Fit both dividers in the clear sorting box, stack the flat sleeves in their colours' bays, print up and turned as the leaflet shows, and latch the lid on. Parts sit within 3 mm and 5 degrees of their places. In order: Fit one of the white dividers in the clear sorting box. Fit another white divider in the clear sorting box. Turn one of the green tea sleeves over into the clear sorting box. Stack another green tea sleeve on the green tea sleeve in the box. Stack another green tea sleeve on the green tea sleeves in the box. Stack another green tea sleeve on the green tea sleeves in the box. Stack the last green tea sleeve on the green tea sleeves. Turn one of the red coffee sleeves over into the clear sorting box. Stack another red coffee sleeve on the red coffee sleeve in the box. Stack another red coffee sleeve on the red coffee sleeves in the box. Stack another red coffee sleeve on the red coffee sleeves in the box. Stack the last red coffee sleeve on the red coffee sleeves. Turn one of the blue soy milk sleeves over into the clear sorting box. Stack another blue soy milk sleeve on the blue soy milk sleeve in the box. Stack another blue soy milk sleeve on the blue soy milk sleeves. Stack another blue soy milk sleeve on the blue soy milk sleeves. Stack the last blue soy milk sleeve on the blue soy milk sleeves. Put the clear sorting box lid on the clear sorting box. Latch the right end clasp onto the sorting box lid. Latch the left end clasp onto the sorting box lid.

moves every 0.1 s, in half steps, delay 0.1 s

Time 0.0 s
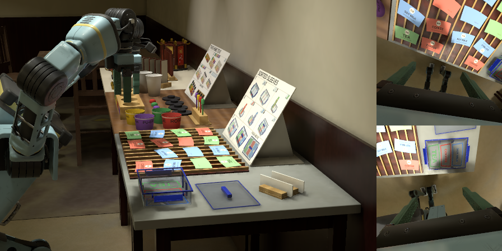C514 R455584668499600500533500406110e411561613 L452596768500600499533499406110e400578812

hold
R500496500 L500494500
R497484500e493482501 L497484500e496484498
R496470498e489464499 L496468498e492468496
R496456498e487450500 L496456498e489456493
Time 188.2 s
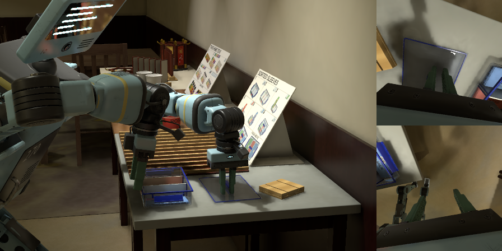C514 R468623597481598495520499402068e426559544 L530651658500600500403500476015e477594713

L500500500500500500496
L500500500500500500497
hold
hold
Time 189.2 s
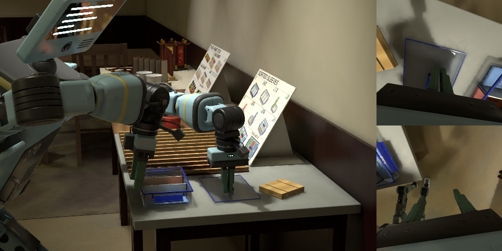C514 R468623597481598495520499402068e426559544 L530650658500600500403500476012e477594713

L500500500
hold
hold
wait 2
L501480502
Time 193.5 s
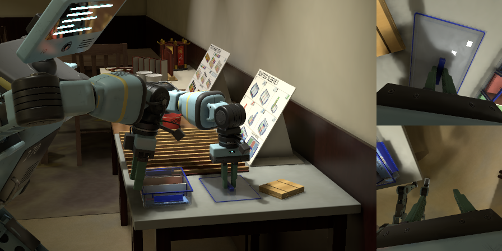C514 R468623597481598495520499402068e426559544 L532652671500600500403500478014e478595725

hold
L500500500500500500495
L500496500
L500480500
L500458500
L497434500
R501500502502500499497 L489416499
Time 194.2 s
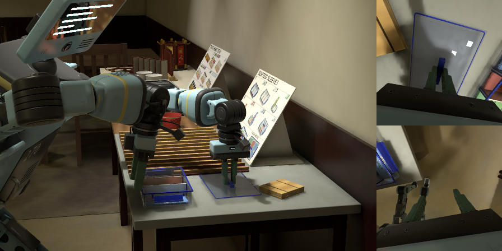C514 R468624597481598495520499402068e426559544 L532647671500600500403500478013e478593725

R507506509507502499500 L458418492
R515514522517502499497 L425434486500502500500e498468542
R527524537529504498500 L401464482e498482545
R536532548539506497497 L389490479500502503500e497498541
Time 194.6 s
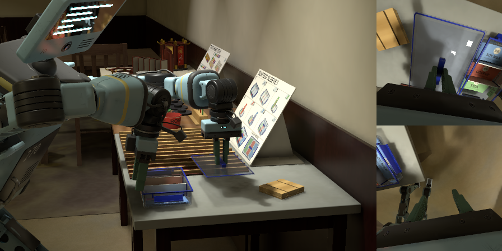C514 R470625599481598501519505402062e427560544 L524631669500600500402500478013e478585731

R544538555546506497500 L383504478500504503500e498506530
R549538561549506494497 L384504477e497506522
R548538564550506496500 L396504478e499504508
R546538561549506497497 L413504485500502503500
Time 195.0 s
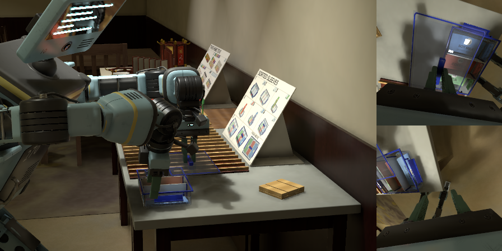C514 R479632611485593533515535408056e430571543 L500630665500600500402500480013e477585737

R542542553543506496500 L437504489
R534544542535506495497 L458504492
R518542526520504497500 L478502495
R507534509509502498497
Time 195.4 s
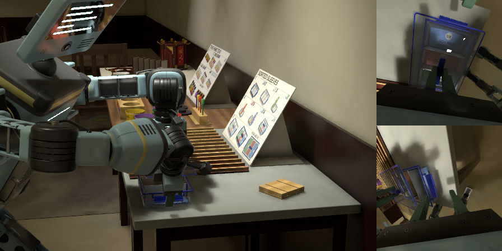C514 R488641622488579560513562422050e433585543 L486630662500600500402499481013e477586738

R501520502
R500506500500500500497
hold
R500500500500500500497
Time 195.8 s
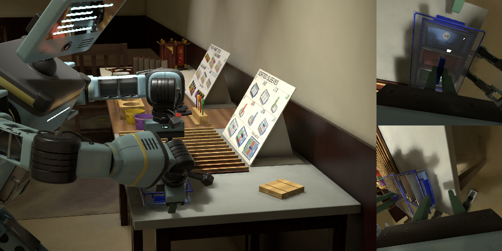C514 R488646624489576564512565425044e433589544 L485630662499600500402499481013e477586737

hold
R500500500500500500497
hold
R498500501500500500497
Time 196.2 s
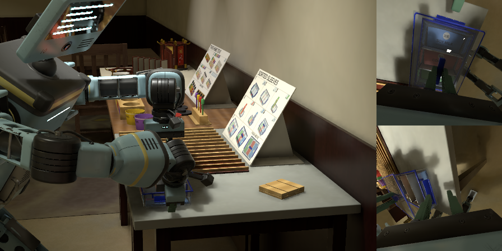C514 R489646624489576564512565425038e433589544 L485630662499600500402499481013e477586737

Re500492500
R500500500500500500497
hold
R500500500500500500497
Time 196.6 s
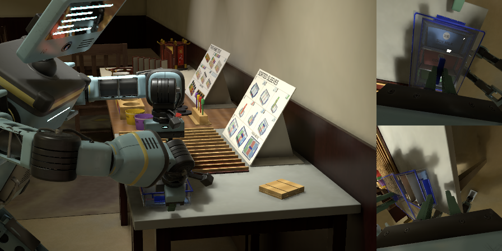C514 R488646624489576564512565425032e433588544 L485630662499600500402499481013e477586737

hold
R500500500500500500497
hold
R500500500500500500497
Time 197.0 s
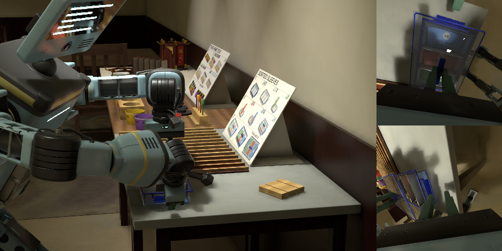C514 R488646624489576564512565425026e433588544 L485630662499600500402499481013e477586737

hold
R500500500500500500497
hold
R500500500500500500497
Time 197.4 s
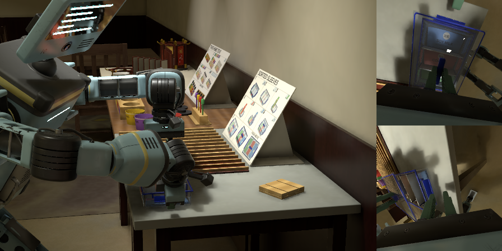C514 R488646624489576564512565425020e433588544 L485630662499600500402499481013e477586737

hold
R500500500500500500497
hold
R500500500500500500497
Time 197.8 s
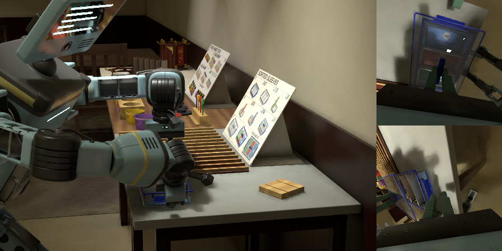C514 R488646624489576564512565425014e433588544 L485630662499600500402499481013e477586737

hold
R500500500500500500497
hold
R500500500500500500497
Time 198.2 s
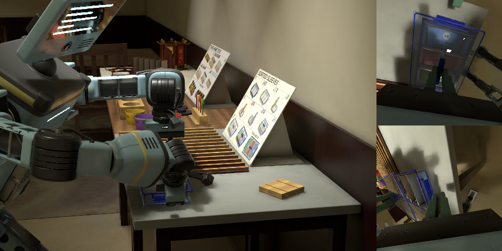C514 R488646624489576564512565425006e433588544 L485630662499600500402499481013e477586737

hold
L500502500
L499514498500502500500
L496528498
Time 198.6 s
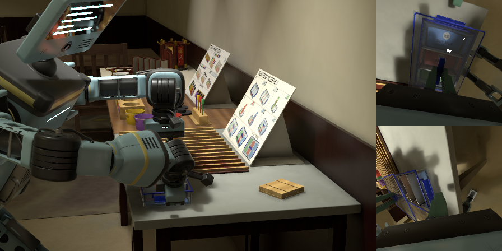C514 R488646624489576564512565425000e433588544 L485630662499600500402499481013e477586737

L496534498
L499532498
L500528500
L500522500
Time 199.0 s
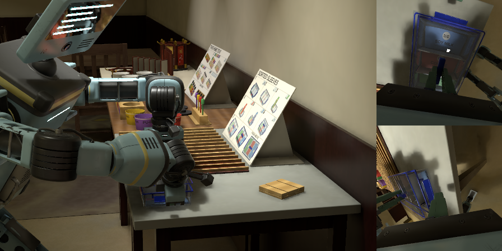C514 R488646624489576564512565425000e433588544 L484637661499600500402499482013e478590737

L500516500
L500512500
L500506500
hold
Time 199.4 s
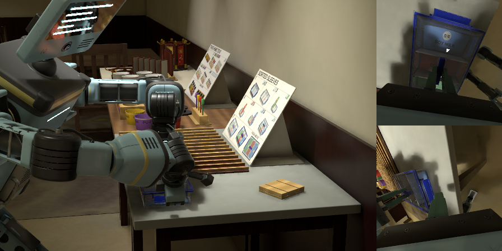C514 R488646624489576564512565425000e433588544 L484641661499600500402499482013e477592737

hold
R499512511 L500508500
R497522522 L500512500
R497526525
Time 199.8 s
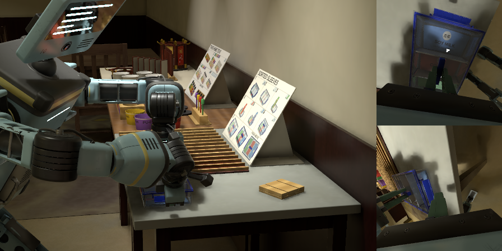C514 R488648625489576564512565425000e434588544 L484641661499600500402499482013e477592737

R499524521
R499520518
R500512516
R499504511
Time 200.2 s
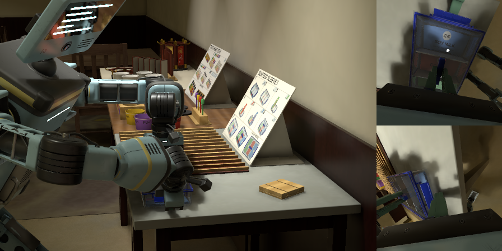C514 R487652630489576564512565425000e436591546 L484641661500600500402499482013e477592737

R499498508
R501492504
R502486499
R503480498499500498500
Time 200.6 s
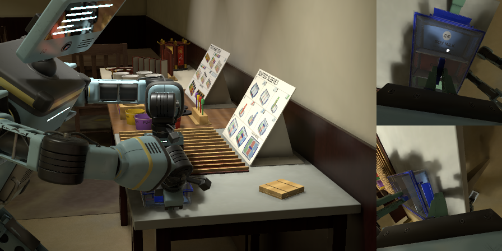C514 R487652631489577563512564424000e437591547 L484641661500600500402499482013e477592737

R502478499496500498500
R501474502493500498500
R501470507490500497500e506464508
R500472516489500499500
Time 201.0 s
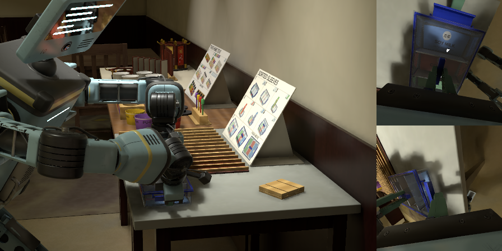C514 R488648629491580559513560421000e436587547 L484641661500600500402500482013e477592738

R496482521489500499500
R496492521489500499500
R497500518489500499500
R499500508
